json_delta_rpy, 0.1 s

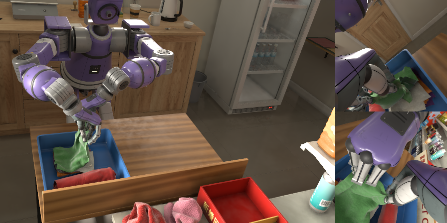R 638 -162 155, 9 -3 -100, 1 100 -3, 0, tips 15 36 126, 22 51 126, 4 51 127, -13 47 121. L 553 -159 154, 10 -7 -99, 1 100 -7, 0, tips 13 -36 125, 20 -49 125, 4 -50 126, -12 -47 122. Base. Camera 1634 -404 927, -75 41 -52, 39 91 16

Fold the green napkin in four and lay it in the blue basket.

{"right": {"position": {"x": -0.1, "y": 2.7, "z": -4.1}, "rotation": {"roll": 0.2, "pitch": 0.0, "yaw": 0.0}}, "left": {"position": {"x": -0.4, "y": 3.0, "z": -4.1}, "rotation": {"roll": 0.3, "pitch": 0.2, "yaw": 0.1}}}
